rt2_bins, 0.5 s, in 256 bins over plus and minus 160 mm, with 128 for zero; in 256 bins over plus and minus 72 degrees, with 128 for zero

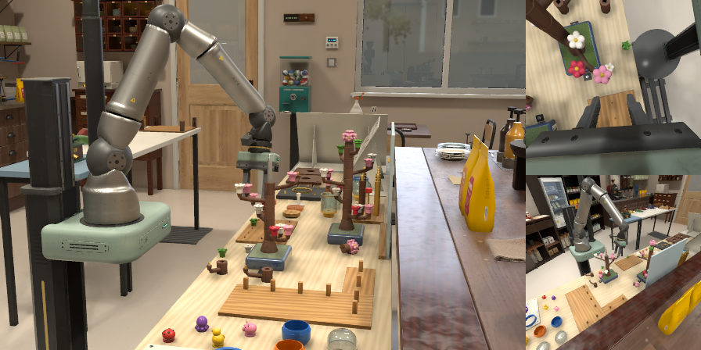R 385 175 141, -3 -28 -96, -99 14 -1, 44. Camera 740 -1422 526, -20 96 -19, 98 20 0

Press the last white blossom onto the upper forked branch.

0 118 117 114 122 129 164 153
